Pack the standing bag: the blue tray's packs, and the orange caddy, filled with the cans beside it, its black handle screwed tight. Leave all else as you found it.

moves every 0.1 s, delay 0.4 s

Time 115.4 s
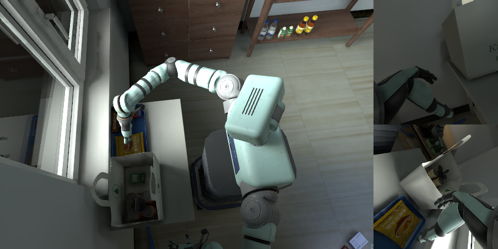C568 R429756349474595515506518402070t513498605i518580605m503581606e488718415 L491801226466587537592521535072t513503605i518418606m503419605e541706182

R498528547497499502500
R498530545497499502500
R498532543497499502500
R498534539497499502500
R498534534498499501500
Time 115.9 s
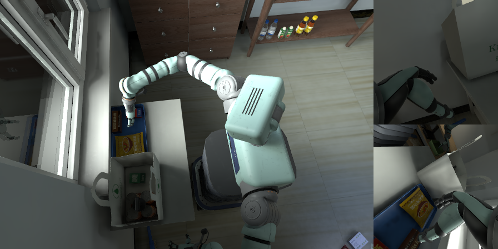C568 R427771376470595508508511401070t513498605i518580605m503581606e501724426 L491800226466587537592521535072t513503605i518418606m503419605e541706182

R497532523499499501500
R497529514500499501500
R497522506
R498513501
R499505500
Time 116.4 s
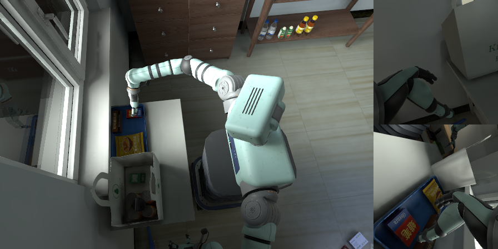C568 R425790395468595501510505401070t513498605i518580605m503581606e504733424 L491800226467587537592521535072t513503605i518418606m503419605e541706182

hold
R501499499
hold
hold
hold
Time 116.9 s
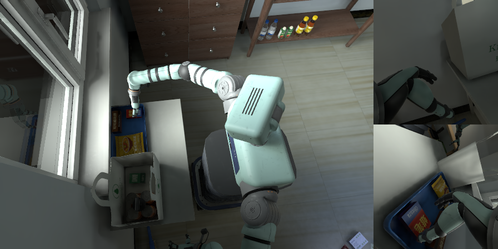C568 R424797397468595502511506401070t513498605i518580605m503581606e502736420 L491800226467587537592521535072t513503605i518418606m503419605e541706182

R500498499
R500498498
hold
hold
hold
R498508501
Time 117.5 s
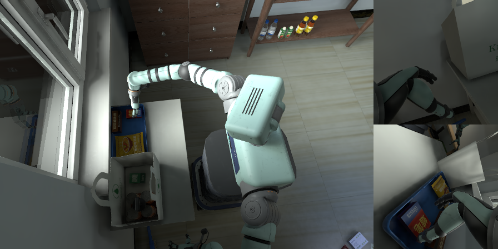C568 R423797397468595502511506401070t513498605i518580605m503581606e502736420 L491801226467587537591521535072t513503605i518418606m503419605e541706182

R495519501499500501500
R494524500
R494525500
R496520500501501500500
R499513500
R500505500
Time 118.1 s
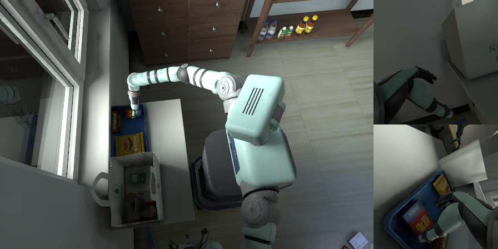C568 R422803397467595501511505401070t513498605i518580605m503581606e499738414 L491800226467587537591521535072t513503605i518418606m503419605e541706182

R501500500
hold
hold
Rt500501500i500497500m500498500
Rt500507500i500492500m500492500
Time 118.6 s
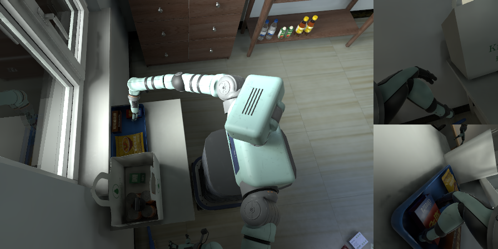C568 R420812397468595501510505401070t513498605i518580605m503581606e494739406 L491801226466587537591521535072t513503605i518418606m503419605e541706182

Rt500510500i500488500m500489500
Rt500510500i500495500m500490500
Rt500507500i500495500m500495500
Rt500502500m500497500
Rt500502500
hold
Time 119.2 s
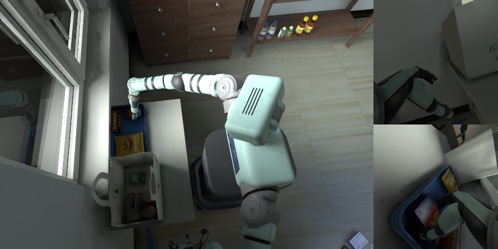C568 R420812397467595502510505401054t513505605i518571605m503572606e494739406 L491801226467587537591521535072t513503605i518418606m503419605e541706182

Ri500498500
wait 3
Rt499499500i500499500
Rt500503500i500497500m500497499
R501497500t500506500i500495500
R501489500
R501479500m500497500
R502472500t500506500i500496500
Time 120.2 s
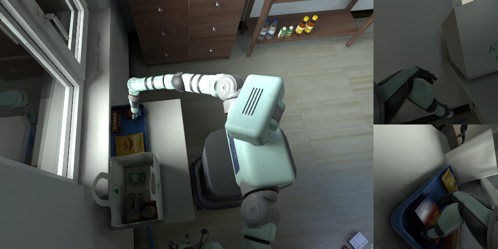C568 R420812397468595502510505401052t513505605i518569605m503569606e494739406 L491801226467587537591521535072t513503605i518418606m503419605e541706182

R502467498m500497499
R503464489t500507499i500496499m500497499e508488520
R504462478m500497499
R506463470m500497500
R507464464t500507500i500495500m500496500
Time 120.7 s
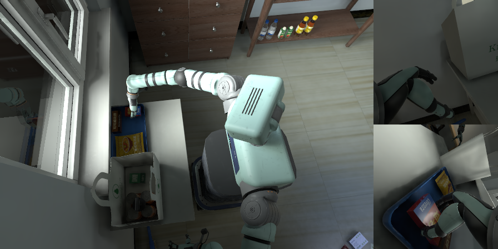C568 R420801396467594502510506401047t513507605i518566606m503568605e499737415 L491800226466587537591521535072t513503605i518418606m503419605e541706182

R508465461
R508465460501500499500t500506500
R508466460502500498500t500505500i500496500
R508466459502500498500t499504500i500497500
R509467458503501498500t499503500
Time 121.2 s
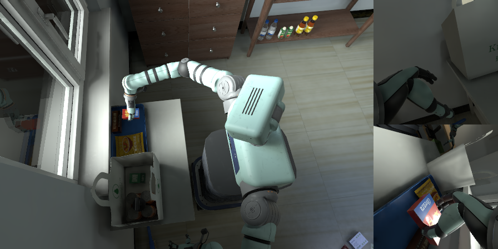C568 R423781380467594503510506401045t513509605i518565605m503566605e501731423 L491801226466587537591521535072t513503605i518418606m503419605e541706182

R509468458504501498500i500498500
R509470457504501498500t500503500
R510472456504501498500
R510474455505501497500
R509475453505501497500t500505500
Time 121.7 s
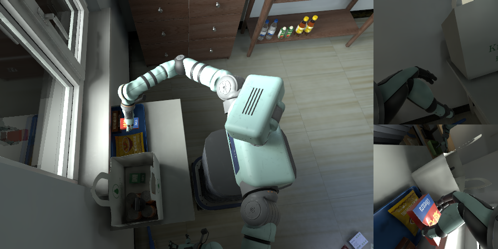C568 R427764357470595509508512401046t513508605i518565606m503566605e493723419 L491801226466587537591521535072t513503605i518418606m503419605e541706182

R507478452505502497500i500497500
R506482451506502497500
R506486450506501497500i500497499
R505490450505501497500t500504500
R503494452505502498500
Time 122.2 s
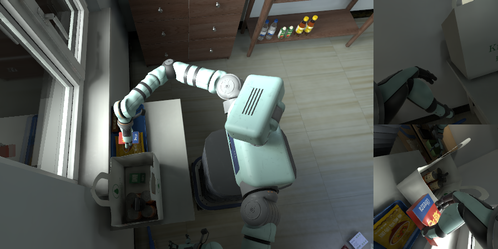C568 R432751332476595520506522403046t513507605i518565606m503566605e480714404 L491801226467587537591521535072t513503605i518418606m503419605e541706182

R502497455505501498500t500505500
R501502463504501498500t500507500i500496500m500497500
R501506474504501499500
R501509487
R501510497500500500500m500497499
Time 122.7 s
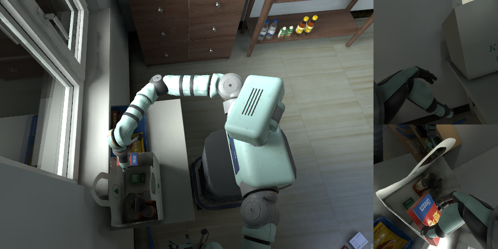C568 R434747305482593532505533406046t513507605i518565605m503566605e471706377 L491801225467587537591521535072t513503605i518418606m503419605e541706182

R501506502t500504499i500497499
Rm500498499
Rt500503500i500498500
Rt500503500
Ri500499500
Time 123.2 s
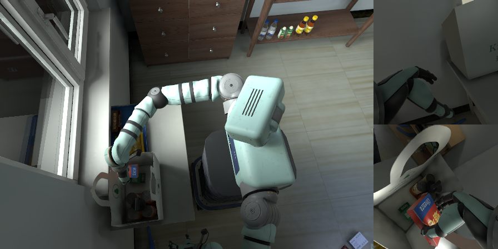C568 R434752297484592536505537407045t513508605i518565606m503565605e471707367 L491801225467587537591521535072t513503605i518418606m503419605e541706182

hold
R501499502t500503500
R501499503t500504500i500498500m500498500
Rt500505500i500497500
hold
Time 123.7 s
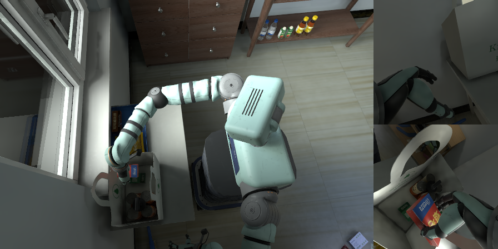C568 R434752297484592535505537407046t513507604i518566605m503566605e471707367 L491801225466587537591521535072t513503605i518418606m503419605e541706182

R501498501
Rt500504500
hold
R501503501t500503500i500498500
R501513501499500499500
R500525501
R500537501499500498500
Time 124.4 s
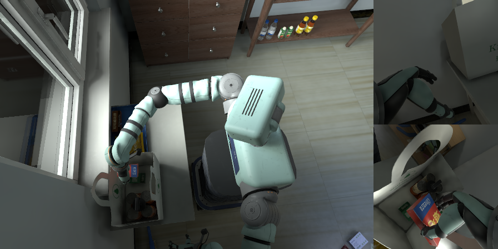C568 R434752298484592535505537407046t513507604i518565606m503566606e471707368 L491801225466587537591521535072t513503605i518418606m503419605e541706182

R500545501499499498500t500502500
R500547501498499498500i500498500
R500546500498499498500
R500546501t500504500
R501543501499500499500
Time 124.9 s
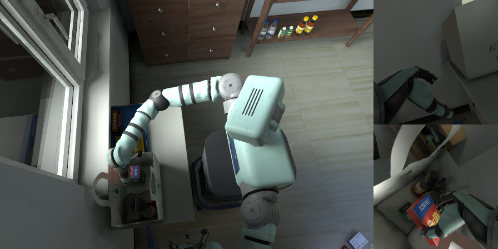C568 R433766297487593534506535407046t513507604i518566606m503566606e474717366 L491801225467587537592521535072t513503605i518418606m503419605e541706182

R501538501
R501532501
R501524501
R501517501
R501512501500500501500
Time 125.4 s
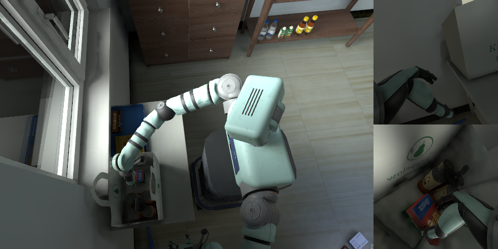C568 R433792297490594532509533406046t513507604i518565606m503566606e479729359 L491801225467587537591521535072t513503605i518418606m503419605e541706182

R502507501t500503500
hold
R501499501
hold
hold
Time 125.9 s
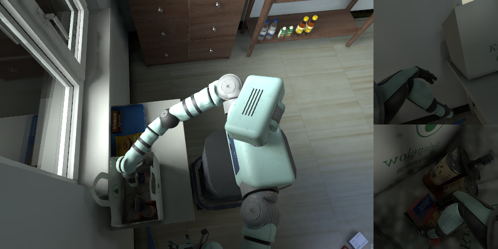C568 R433804297490594532509533406046t513507604i518565606m503566606e482733354 L491801225467587537591521535072t513503605i518418606m503419605e541706182

R501497501
Rt500501500i500501500m500501500
R501496501t500496500i500509500m500509500
R501494501t500492500i500514500m500514500
R502486502t500491500i500513499m500514499
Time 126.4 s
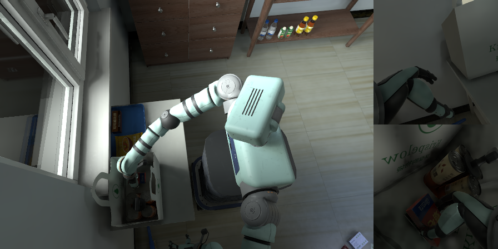C568 R433804297489594532508533406046t513507604i518565606m503566606e483733353 L491801225466587537591521535072t513503605i518418606m503419605e541706182

R502476502i500508499m500508499
R501466501
R501458501m500501500
R501455501e489479512
R501454501
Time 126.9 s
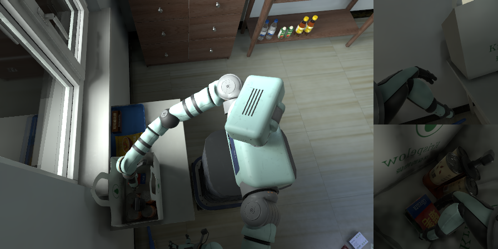C568 R433800297489594532508533406068t513499605i518579606m503580605e481731357 L491801225466587537592521535072t513503605i518418606m503419605e541706182

R501451503498504499500
R500450506496509499500
R499451513494513500500
R499455520493515500500
R498464526492516499500
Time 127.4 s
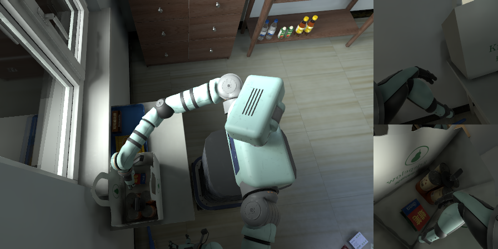C568 R433777297489594532508533406072t513497604i518581605m503582605e475721365 L491801225466587537591521535072t513503605i518418606m503419605e541706182

R497473530492517499500
R496482533492517499500
R495488536492516500500
R494495538492516500500
R494500540492516499500
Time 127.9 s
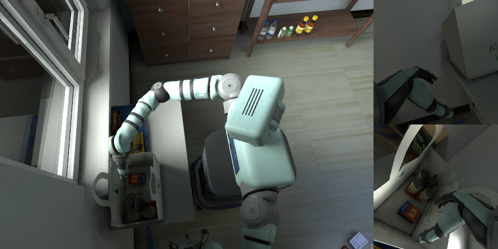C568 R432755306496598522482521404072t513497604i518581605m503582605e474713384 L491801225466587537591521535072t513503605i518418606m503419605e541706182

R494505542492517499500
R494510544492517500500
R494514545492516500500
R494517545493516500500
R493521546493516500500
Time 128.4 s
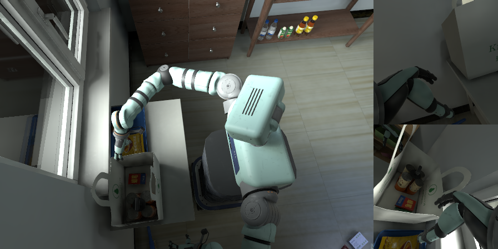C568 R429751326501600507453506412072t513497604i518581605m503582605e481715406 L491801225466587537592521535072t513503605i518418606m503419605e541706182

R493524546492516500500
R493527546492517500500
R494528545493516500500
R494530544493516500500
R493532543493516501500
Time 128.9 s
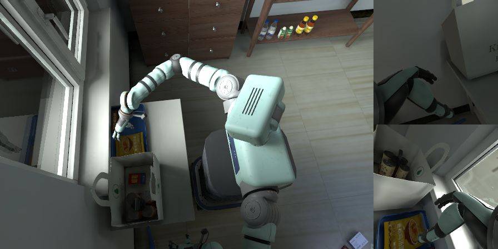C568 R424761351501600491428494431072t513497604i518581605m503582605e496721422 L491801226466587537592521535072t513503605i518418606m503419605e541706182

R493533541493516501500
R492534539493516500500
R491532534493516500500
R490530527493515501500
R489523517494513501500
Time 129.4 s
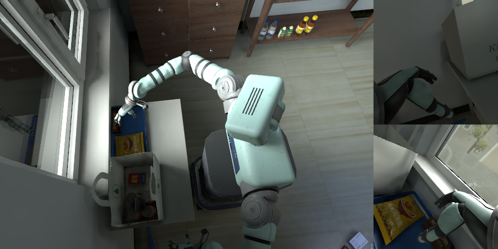C568 R420780377495597476409486461072t513497604i518581605m503582605e507728429 L491800226467587537592521535072t513503605i518418606m503419605e541706182

R489516507496510500500
R489509500498506500500
R490505497
R494502497
hold
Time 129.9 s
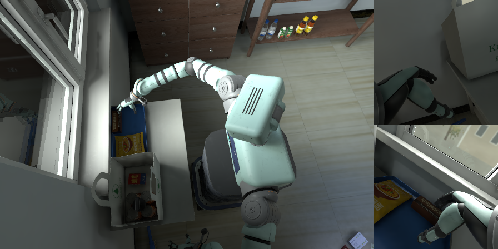C568 R414794389489593466402483486072t513497604i518581605m503582605e509737425 L491800226467587537592521535072t513503605i518418606m503419605e541706182

hold
hold
hold
hold
R501498499
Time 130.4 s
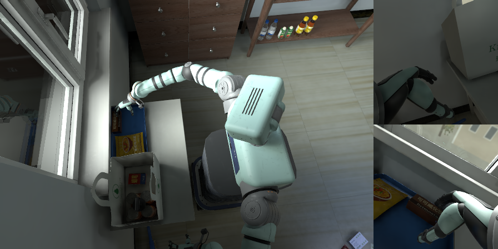C568 R410797388487593466402483489072t513497604i518581605m503582605e507738422 L491801226467587537592521535072t513503605i518418606m503419605e541706182

R501498498
hold
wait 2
R493502498
R485506496
R481509494
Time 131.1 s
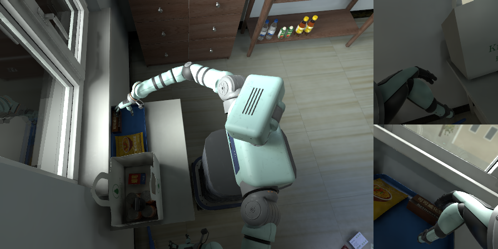C568 R410797388487593466402483489072t513497604i518581605m503582605e507738422 L491801226467587537591521535072t513503605i518418606m503419605e541706182

R479510494500500501500
R479510494
R483511494
R491510494
R498510495
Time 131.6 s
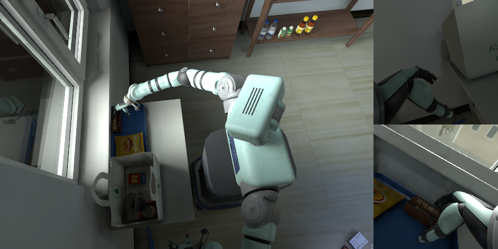C568 R401802385487593465402482489072t513497604i518581605m503582605e499741411 L491801226467587537592521535072t513503605i518418606m503419605e541706182

R505505499
R511501501
R513500501
R512501501
R508504501
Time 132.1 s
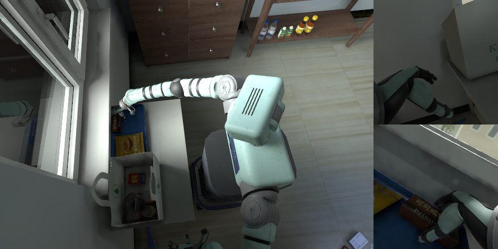C568 R398807383487593466402482489072t513497604i518581605m503582605e493742400 L491801225467587537592521535072t513503605i518418606m503419605e541706182

R504506500m500499500
R502505500
Ri499498501
hold
Ri499497501
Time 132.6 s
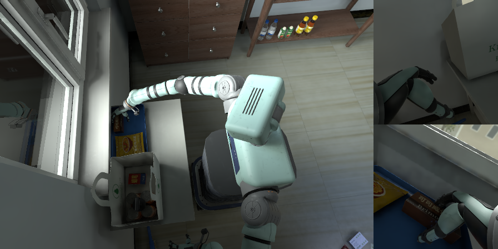C568 R402809383486593466402482489073t513497604i518583605m503583605e497745404 L491801226466587537591521535072t513503605i518418606m503419605e541706182

R502498500t500503500i500496500m500496500
Rt500509500i500491500m500491500
Rt500512500i500489500m500488500
Rt500512500i500488500m500488500
Rt500501500i500499500m500499500
Rt500505500i500496500m500498500
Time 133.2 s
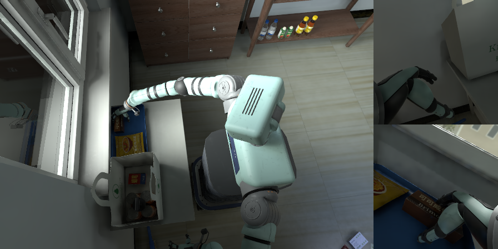C568 R402810384487593466402482489069t513498604i518580605m503580605e497745404 L491801226466587537591521535072t513503605i518418606m503419605e541706182

Ri500496500m500496500
Rm500495500
Rt500503500i500495500m500496500
Ri500498500m500499500
Rt500507499i500496499m500498499
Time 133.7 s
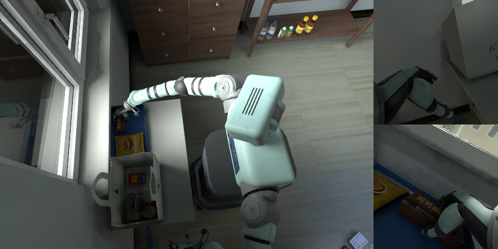C568 R402810384487593466402482489049t513509605i518571605m504570605e497745404 L491801226467587537592521535072t513503605i518418606m503419605e541706182

Rt500508499
R502497500i500496500
R506490501t500507499i500496500m500497500
R512481502
R517475502i500495500
R521471502t500507500m500497500e516483535
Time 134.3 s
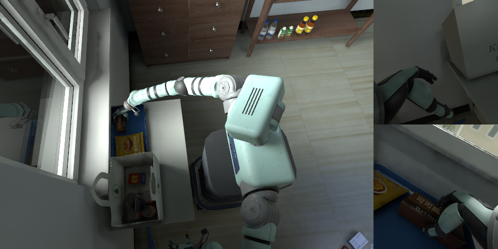C568 R402810384487593466402482489042t513513604i518567605m503567605e498745404 L491801226467587537592521535072t513503605i518418606m503419605e541706182

R524467500
R527463497m500497500
R529460491500500499500
R530458484t500505499
R529458478500499498500t500504499i500497499
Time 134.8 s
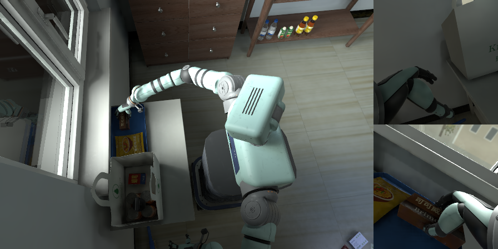C568 R411797384486593466402482489040t513514605i518566606m503566605e507738422 L491800226466587537591521535072t513503605i518418606m503419605e541706182

R527459473501499497500t500503500i500498500
R523461469502499497500
R521462466502499497500t500503500
R517462463502499496500
R514463461503499495500i500499500
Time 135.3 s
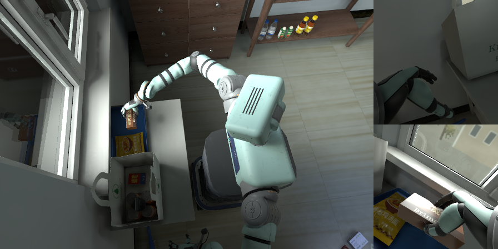C568 R427776375489594468402484489040t512513604i518565605m503565605e516730433 L491800226466587537591521535072t513503605i518418606m503419605e541706182

R509464458504499495500
R504466457504499495500t500503500
R499468455504499494500m500499500
R496472453504499494500
R494478451505500494500
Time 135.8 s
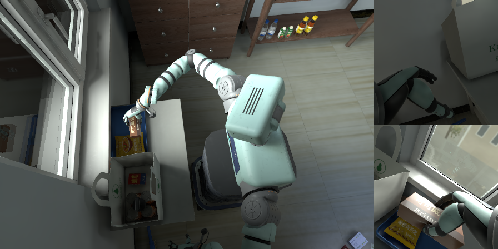C568 R435757355496596473401492488041t512512605i518566606m503565605e505725429 L491800226466587537591521535072t513503605i518418606m503419605e541706182

R493483449505500494500
R493489448504499495500
R495494448504499495500
R497499450503500496500e482496447
R499501453503500497500e488498450
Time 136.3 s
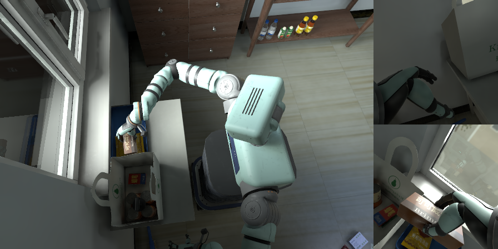C568 R433744328507598482401505487041t512512605i518566606m503566606e483719406 L491801226467587537591521535072t513503605i518418606m503419605e541706182

R501503461502499497500
R501504471502499497500
R501507485501500498500
R501509497
R501506502
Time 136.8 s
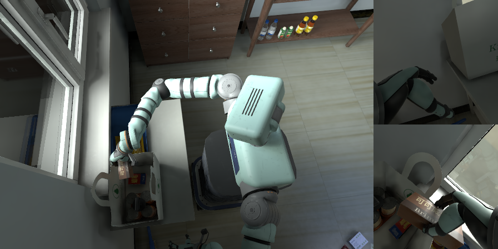C568 R431745302516598490402515486041t512512605i518566606m503566606e473715378 L491801225467587537591521535072t513503605i518418606m503419605e541706182

hold
hold
hold
hold
hold
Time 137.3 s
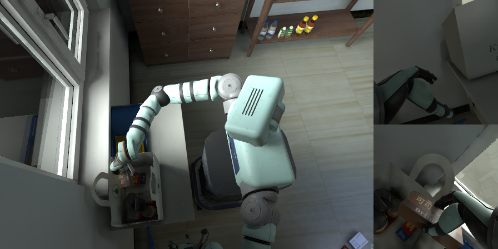C568 R431748298518598491402517486041t512512605i518566606m503566606e473716374 L491801226466587537591521535072t513503605i518418606m503419605e541706182

R501498502
R501498503
hold
hold
hold
